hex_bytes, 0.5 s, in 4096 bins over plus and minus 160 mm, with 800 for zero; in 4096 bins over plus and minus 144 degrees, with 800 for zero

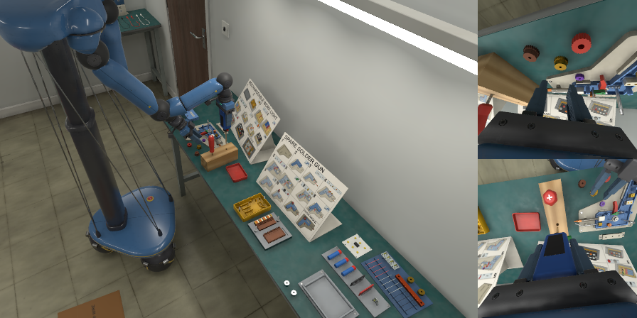R -56 1031 1391, 0 100 0, -55 0 83, 46. L -208 1223 1479, 64 77 5, -8 0 100, 37. Base. Camera 1289, 1 68 73, 100 -1 0

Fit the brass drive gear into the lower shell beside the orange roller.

8008008008008008009D78D87F5909800800800A26800800800
